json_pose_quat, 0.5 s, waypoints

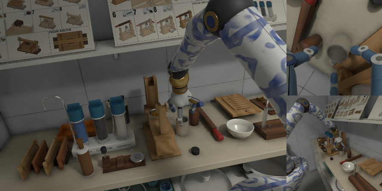R 615 75 102, 28 -14 -95, -2 99 -16, 77, tips 0 -46 147, 41 23 147, -41 23 146. Camera -132 354 585, 89 -14 -43, -20 -97 -11
{"arm": {"position": [0.615, 0.075, 0.102], "rotation": [0.140, -0.019, 0.987, -0.076], "gripper": 0.077, "thumb": [0.000, -0.046, 0.147], "index": [0.041, 0.023, 0.147], "middle": [-0.041, 0.023, 0.146]}}

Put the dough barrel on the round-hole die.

{"arm": {"position": [0.616, 0.077, 0.075], "rotation": [0.138, -0.024, 0.987, -0.079], "gripper": 0.067, "thumb": [0.000, -0.041, 0.147], "index": [0.034, 0.020, 0.147], "middle": [-0.034, 0.019, 0.146]}}
